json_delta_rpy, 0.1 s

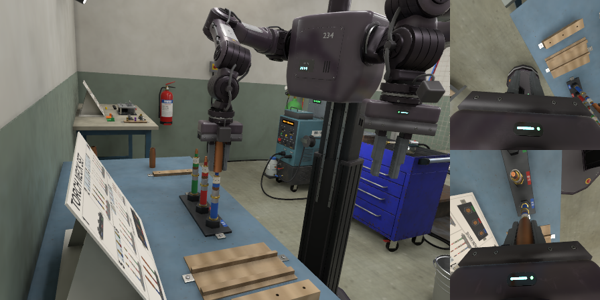R 521 9 187, 0 0 -100, -93 37 0, 26. L 449 401 286, 0 0 -100, 63 -78 0, 20. Base. Camera 1002 612 434, -62 -74 -25, -78 62 8

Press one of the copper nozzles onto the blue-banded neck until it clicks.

{"right": {"position": {"x": 0.1, "y": -0.1, "z": -5.2}, "grip": 0.00}}
